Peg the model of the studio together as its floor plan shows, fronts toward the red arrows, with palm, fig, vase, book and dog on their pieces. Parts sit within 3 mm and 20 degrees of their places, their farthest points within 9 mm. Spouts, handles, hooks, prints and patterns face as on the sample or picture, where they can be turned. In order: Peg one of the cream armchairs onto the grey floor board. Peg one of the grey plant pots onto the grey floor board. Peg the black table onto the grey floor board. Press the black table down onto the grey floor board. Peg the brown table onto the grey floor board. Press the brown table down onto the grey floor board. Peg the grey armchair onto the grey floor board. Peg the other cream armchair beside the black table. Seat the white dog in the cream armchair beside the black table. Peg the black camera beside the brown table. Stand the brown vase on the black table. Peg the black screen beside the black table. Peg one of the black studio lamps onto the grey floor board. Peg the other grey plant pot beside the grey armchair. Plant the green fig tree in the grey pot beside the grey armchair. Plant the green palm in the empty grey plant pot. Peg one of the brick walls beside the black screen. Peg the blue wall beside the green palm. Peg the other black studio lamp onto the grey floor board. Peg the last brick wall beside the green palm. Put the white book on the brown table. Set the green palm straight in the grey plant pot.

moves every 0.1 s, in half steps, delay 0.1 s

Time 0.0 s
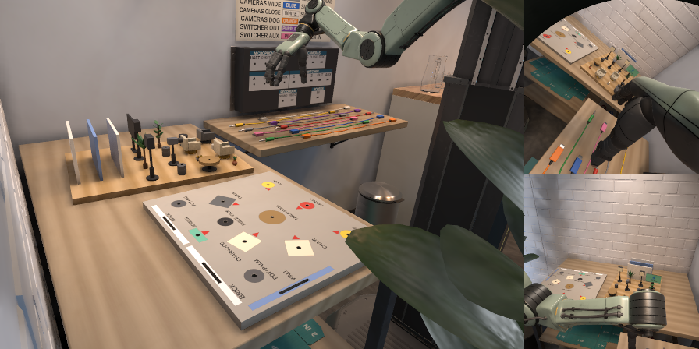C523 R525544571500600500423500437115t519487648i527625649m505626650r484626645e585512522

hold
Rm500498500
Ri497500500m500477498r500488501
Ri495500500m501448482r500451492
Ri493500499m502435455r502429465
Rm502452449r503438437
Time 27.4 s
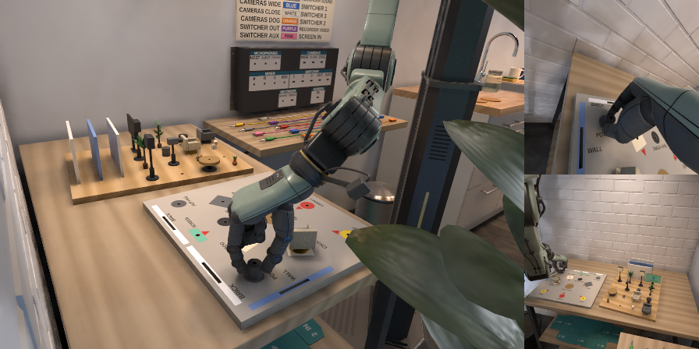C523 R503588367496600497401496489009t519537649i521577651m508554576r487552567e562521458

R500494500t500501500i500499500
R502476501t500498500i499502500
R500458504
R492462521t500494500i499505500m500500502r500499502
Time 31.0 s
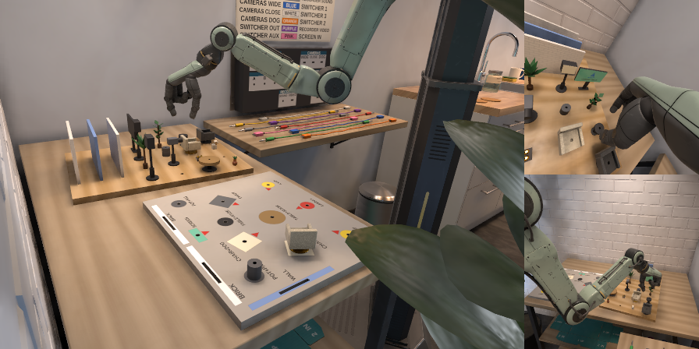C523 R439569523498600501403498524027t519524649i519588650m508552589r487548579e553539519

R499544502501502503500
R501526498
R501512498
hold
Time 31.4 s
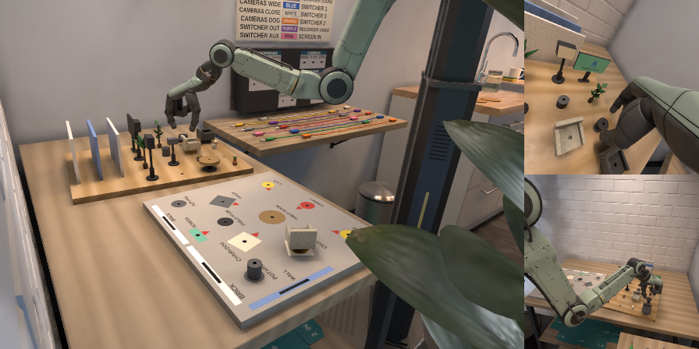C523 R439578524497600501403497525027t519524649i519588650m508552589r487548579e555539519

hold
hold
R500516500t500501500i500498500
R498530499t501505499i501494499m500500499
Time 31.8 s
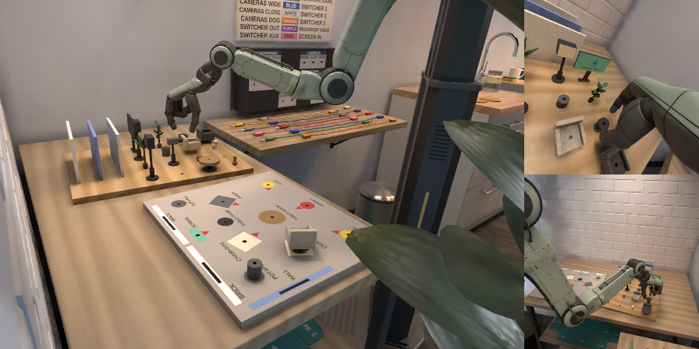C523 R439579524497600501403497525027t519524649i519588650m508552589r487548579e555539519

R500530500t500502500i500497500m500501500
R500520500t500504500i500495500
R500512500t499500500i500499500m500500501
Rt500507499i501492499m500500499r500500499
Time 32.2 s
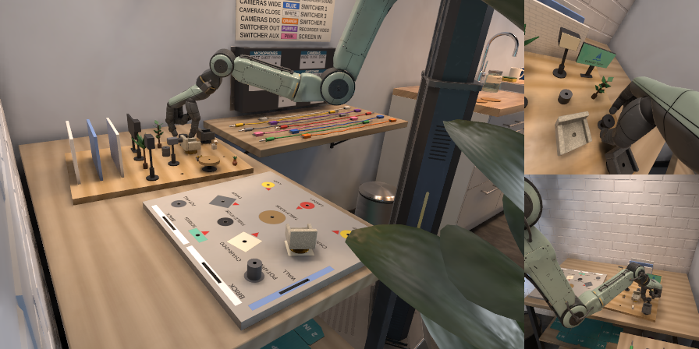C523 R438584524497600501403497525021t520528649i520583650m508553589r487548579e556539519

Rt500501500i500498500m500500501r500500501
Rt500501500i500497500m499500500r500500501
Rt501505499i501494499m500500498r500500498
Rt500501500i500498500m500500501r500501500
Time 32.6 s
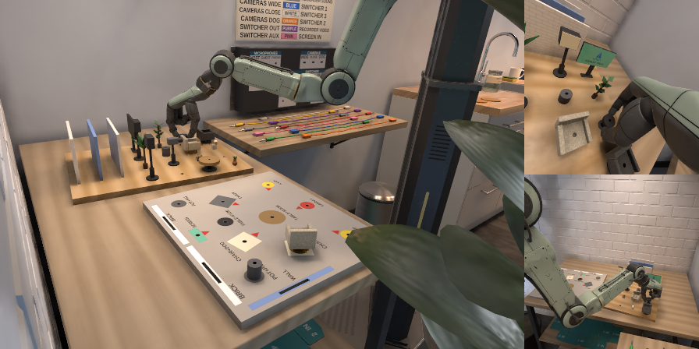C523 R438584524497600501403497525016t520531648i520579650m508552589r487548579e556539519

Rt500503500i500496500m500500501r500500501
Ri500497499m500500501r500500501
Rt500509498i501491497m500500497r500500497
R500496500t501514497i502487496m500500496
R500478500m500500496r500500496
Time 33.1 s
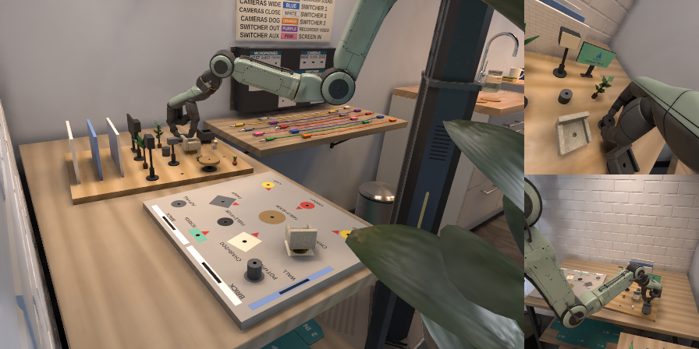C523 R438584524497600501403497525013t519532648i521577649m508552588r487549578e556539519

R501456498t502514497i502488497m500500496r500500497
R503432492i502487497m500500496r500500497
R506418483m500500496r500500497
R515420465501498498500m500500496r500501497
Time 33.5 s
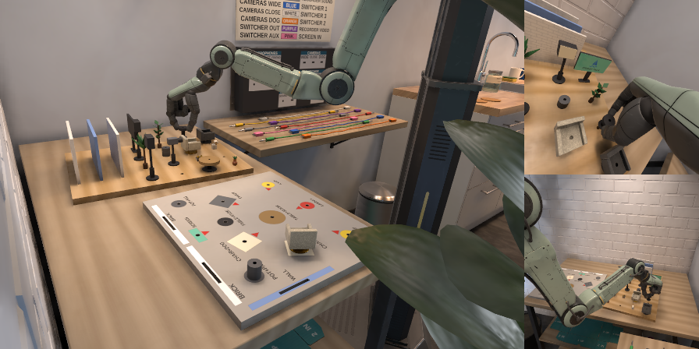C523 R439573522496600501403496525012t520533648i521577650m508553583r487549574e554539518

R523432444
R530456425m500500496r500501497
R536480412498498499500
R539498407498496499500m500501497r500501497
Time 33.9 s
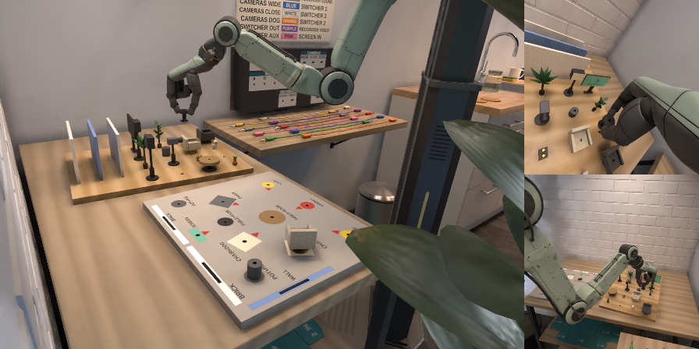C523 R444560509497600501403496524012t520533648i521577650m508553578r487550570e556539514

R539508407
R539514407500498500500
R537514405500496500500m500501499r500501499
R537512405
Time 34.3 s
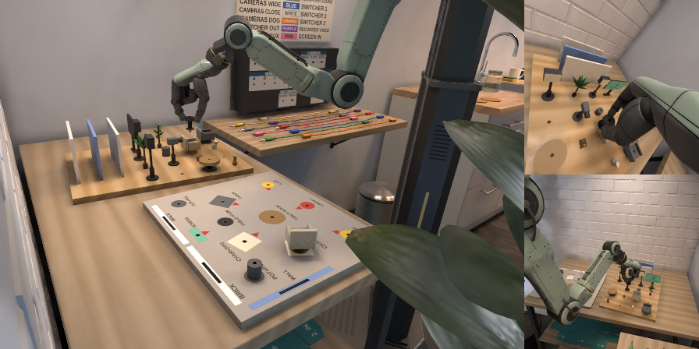C523 R453562488496600501402496522013t520533648i521577650m508554576r487551568e561540510

R539514407499496497500
R539514407
R537512405498498499500
R538512408498496499500
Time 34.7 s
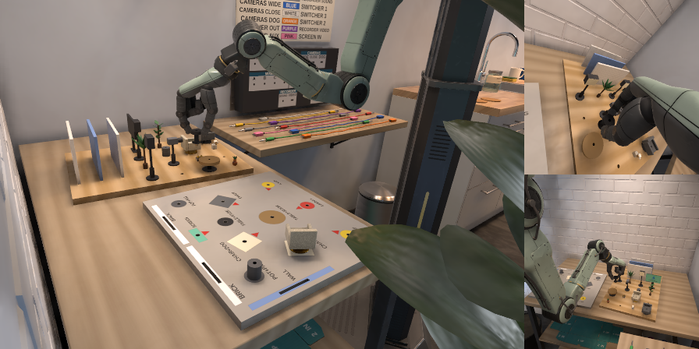C523 R462565468497600501402496520013t520533648i521577650m508554575r487552568e563540506

R539512407
R537512405
R536512407500496500500
R538514408
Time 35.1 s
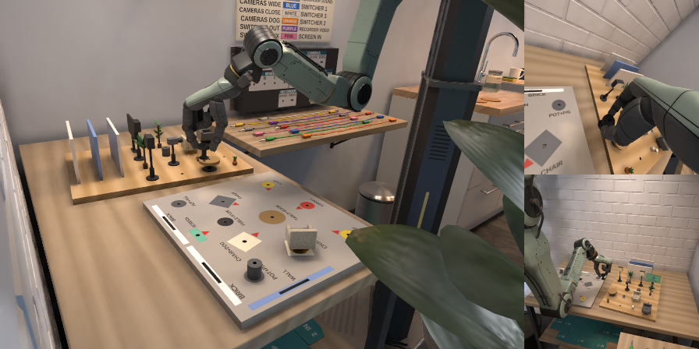C523 R471568445497600502402496517013t520533648i521577650m508554575r487552568e563539499

R539512407498498499500
R539512407498498499500
R536512407498496499500
R537512410
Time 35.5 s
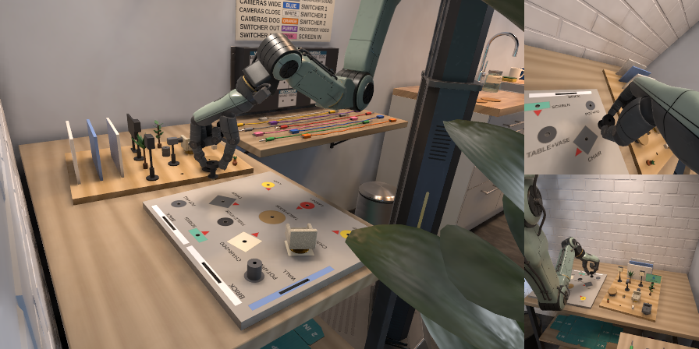C523 R479571426497600501401496516013t520533648i521577650m508554575r487552568e561537490

R535512413
R529518431498498499500
R521526452
R511532474
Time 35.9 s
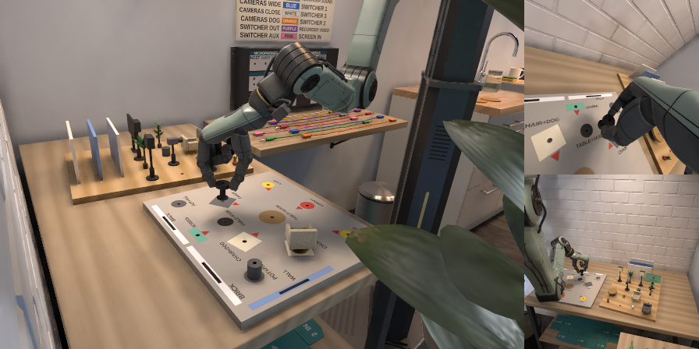C523 R486574409497600501401497514013t520533648i521577650m508554575r487552568e561534481

R504532490
R500522500
R499510502
hold
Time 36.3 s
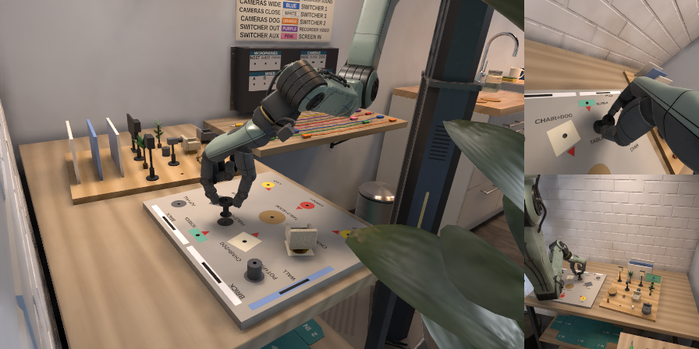C523 R486580407497600501401497514013t520533648i521577650m508554575r487552568e561534481

hold
hold
R499502502
R499504502t500514496
R499506502
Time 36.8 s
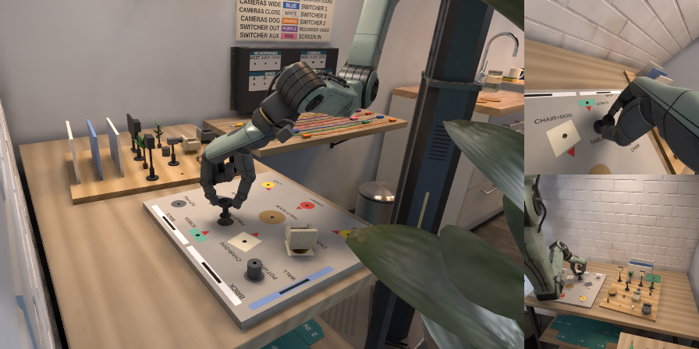C523 R486581407497600501401497514013t520533648i521577650m508554575r487552568e561534481

R499508502
R500508500
R500508500
hold
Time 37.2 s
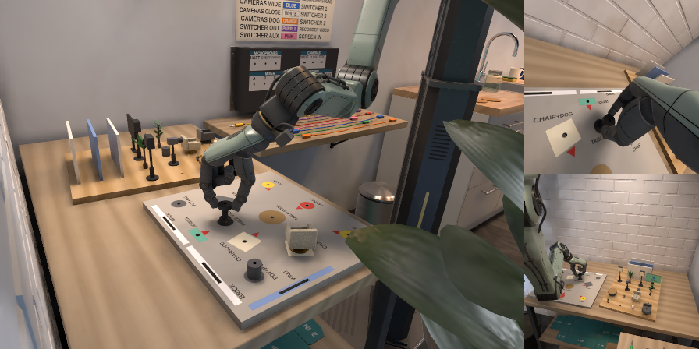C523 R486582407497600500401497514013t519534648i521577650m508554575r487552568e561534482

hold
hold
Rt500506498i501493498
Rt500499500i500499500
R502500501i500501500
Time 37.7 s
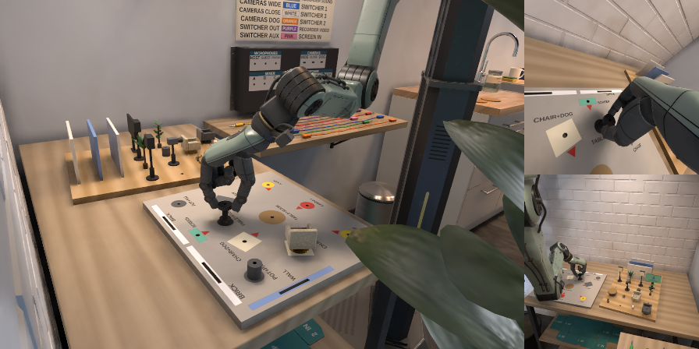C523 R486582407497600500401497514014t519533648i521577650m508554575r487552568e561534482

R502498501i500501500
R500492500t501500500i500501500
R500488500t500499500i500501500
R498482499t500497500i500503500
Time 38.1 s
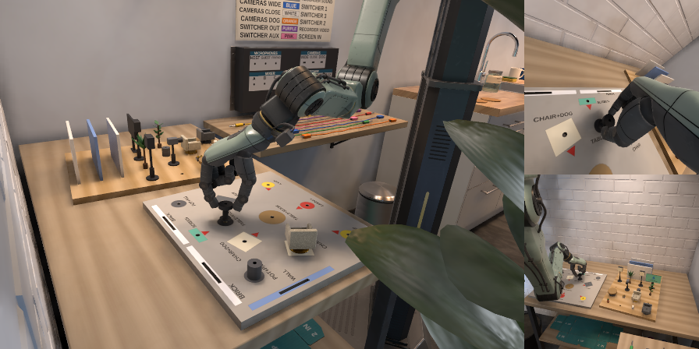C523 R486581408497600501401497514016t520532648i521579650m508554575r487552568e561534482

R500480500t500499500i500501500
R507482500i500501500m500499505r500498504
R514486497t500501500m500498509r500497507
R521492497i500501500m500499510r500498509
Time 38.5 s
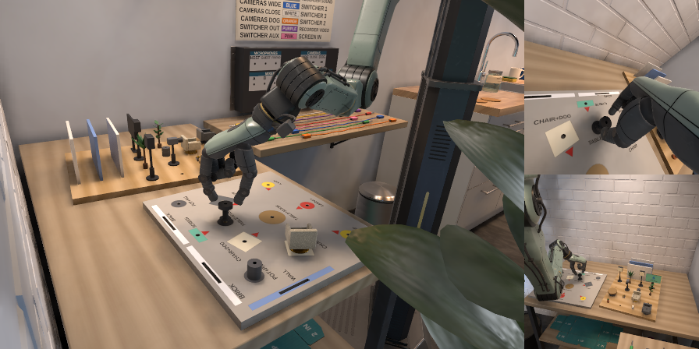C523 R487578407497600500401497514018t520530648i521581650m508554578r487550569e562534481

R525498497m500499507r500499507
R524502496m500500505r500500505
R518506497i499500500
R509512501m499500503r500500502
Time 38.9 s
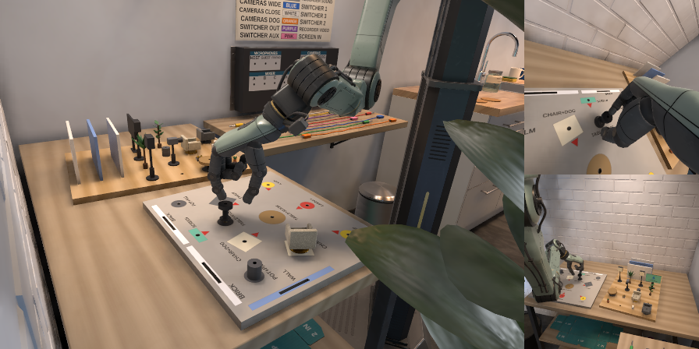C523 R492577406497600500401497514017t520531648i521582650m508552587r487549578e564534482

R502514501
R500516500
R502518501
R502522501
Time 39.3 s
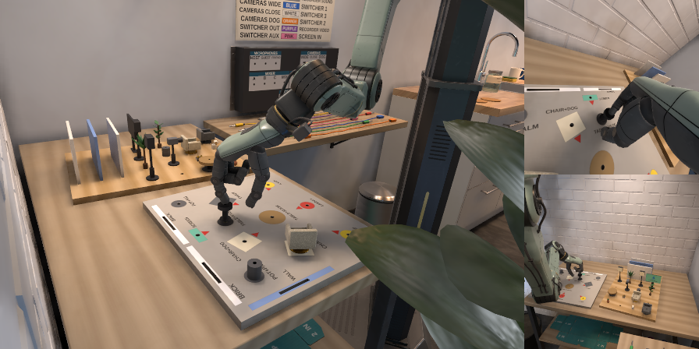C523 R493580406497600500401497514017t520531648i520582650m508552589r487549580e564535482

R502520501
hold
R502516501
hold
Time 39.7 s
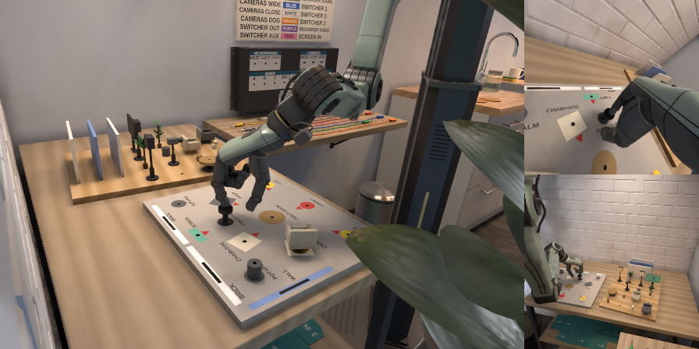C523 R493581406496600500401496514017t520531648i520581650m508552589r487549580e564535482

hold
R500504500501500498500
R500494500500500500500
R499488502
R499484502t500497501i500502500
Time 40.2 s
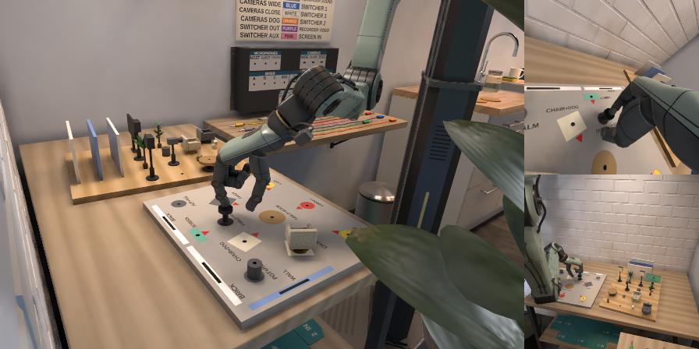C523 R493580406495600500401495514017t520531648i520582650m508552589r487549580e565535483

R495484511t500494501i500506500
R491484525t500498501i500502500
R482490548500498500500t500496500i499504500
R474496569500496500500t500494500i499505500
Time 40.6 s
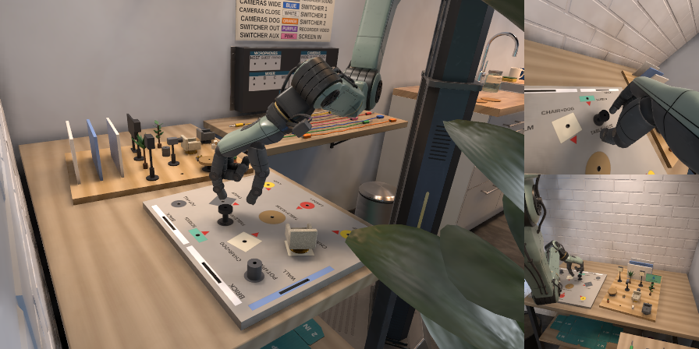C523 R491577410495600500401495514023t519527649i520586650m508552590r487549580e565536486

R471498585501494498500t500491500i499509500
R468496593501494498500t500489500i500511500
R465496594500494500500t500489500i500511500
R465498594500492500500
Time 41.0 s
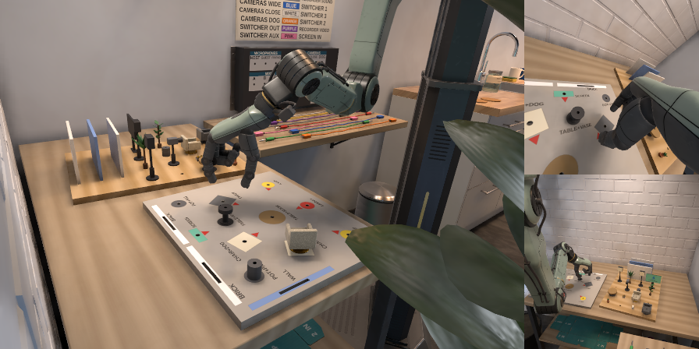C523 R484576429496600500401496510038t519517649i520596650m507552590r487549580e568540499

R465498594501492498500
R466498597501494498500
R466498597500494500500
R465496594502494501500
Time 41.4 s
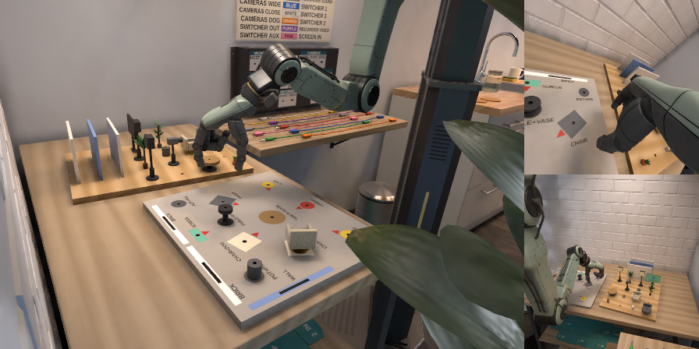C523 R477576450498600499400498504046t519511649i519601650m507552590r487549580e572542509

R466496592503494499500
R470498587503494499500
R474500573502496501500
R481502554
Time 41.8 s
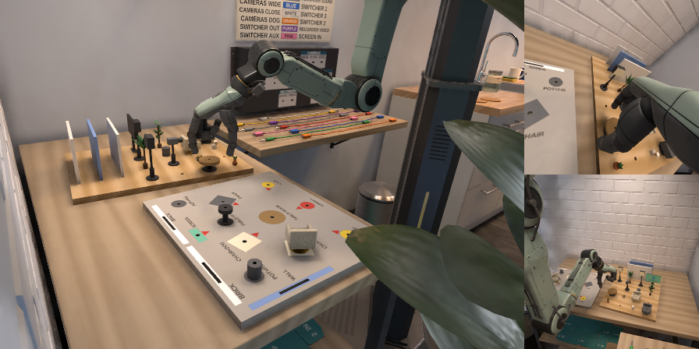C523 R470575469498600500400498499046t519511649i519601650m507552590r487549580e574542514

R490514531500500500500
R495522511
R499518502
R500508500
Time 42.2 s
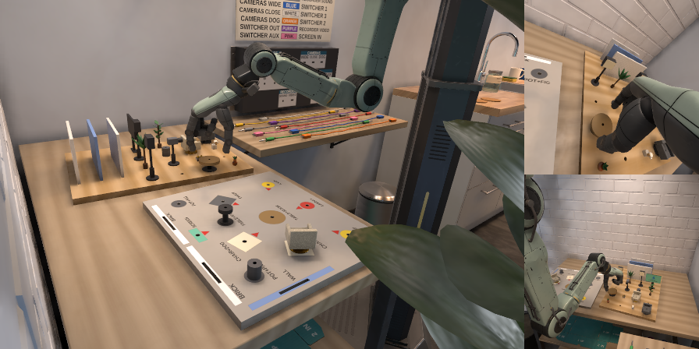C523 R468578475498600500400498498046t519511649i519601650m507552590r487549580e575543515

hold
hold
hold
R500516500t500502500i500498500
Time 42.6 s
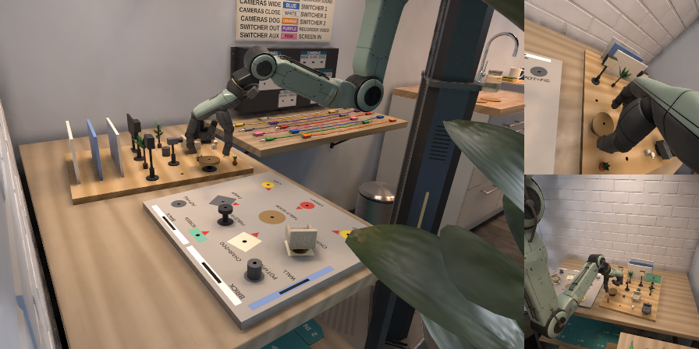C523 R468579475498600500400498499046t519511649i519601650m507552590r487549580e575543515

R500532500t500504500i500497500
R500532500t500502500i500500499
R500522500t500504500i500498500
Ri500497500
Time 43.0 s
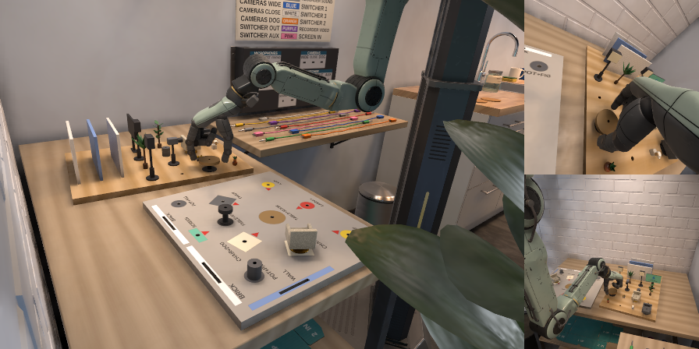C523 R467585475498600500400498499043t519514649i519600650m507552590r487549580e576543515

Rt501510499i501490500m501500497r500500498
Rt500501500i500498500m501500500r500499500
Rt500502500i500497500r500500501
Rt500502500i500496500m500500501r500500501
Rt501510499i501489499m500500497r500501497
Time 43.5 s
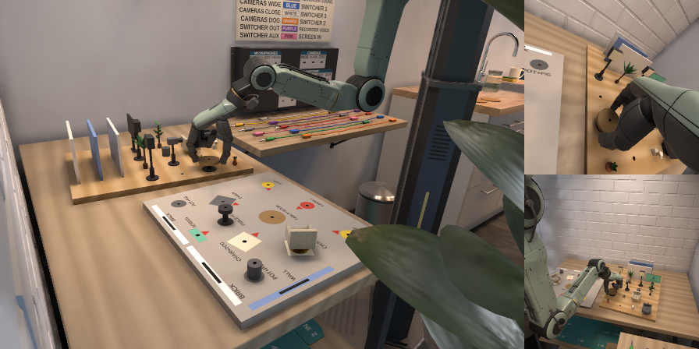C523 R468585475498600500400498499036t519518649i520594650m508552589r487548580e576543515

Rt501517497i502483497r500500496
R500492500t501518497i502483497m500500496
R502476497t501519497i502482497m500500496r500500497
R512472481m500500496r500500497
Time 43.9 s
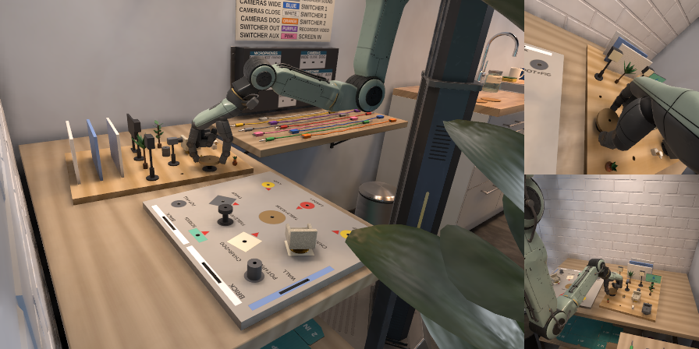C523 R468584475498600500400498499032t520521649i520591650m508552585r487548576e576543515

R527482460500498500500m500500496r500500497
R541492441500496500500m500500496r500501497
R554496425m500500496r500501497
R562496416500496500500
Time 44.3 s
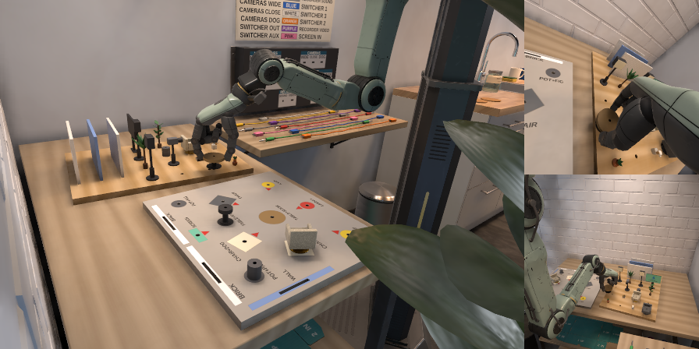C523 R476580463498600500400498497032t519521649i520591650m508552579r487549572e577543515

R562496411500494500500m500501497r500501497
R561494413499494497500
R561494413499494497500
R561496413498494499500m500501499r500501498
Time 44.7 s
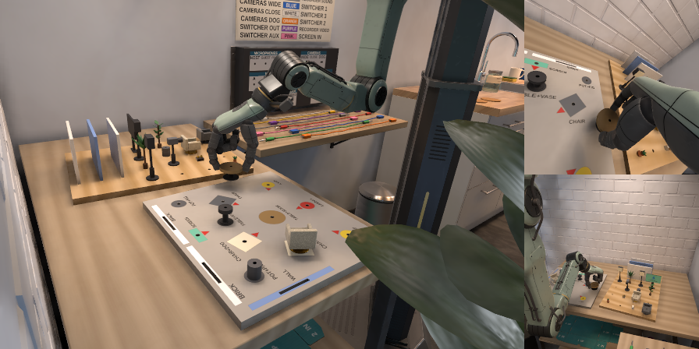C523 R488579446498600500400498493032t519521649i520591650m508553577r487550569e577543513

R562496411498496499500
R561494413498496499500
R560494415499494497500
R553496422
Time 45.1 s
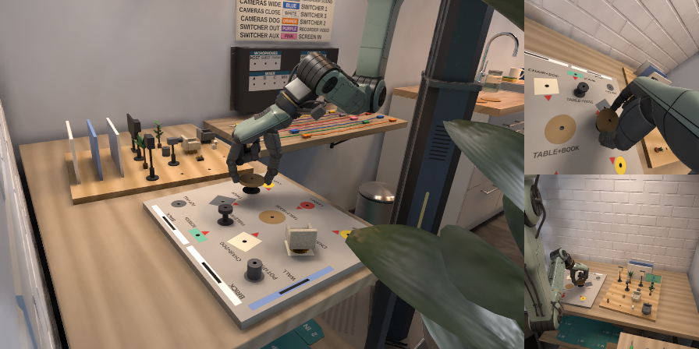C523 R502578427497600500401497490033t519521649i520591650m508554576r487551567e575542506

R544498436498496499500
R531506458
R515518479
R504520493
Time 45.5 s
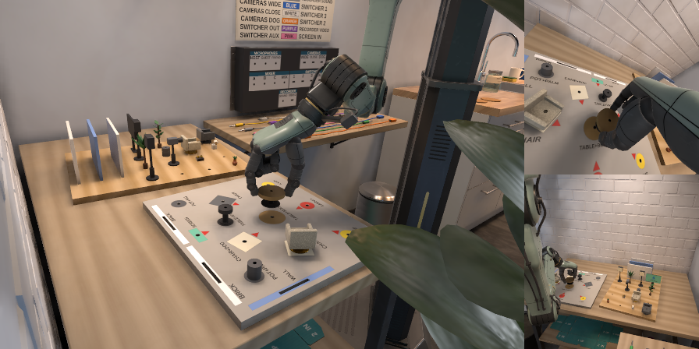C523 R510579415497600500401497488033t519521649i520591650m508554576r487551567e575541500

R501514498
hold
hold
hold
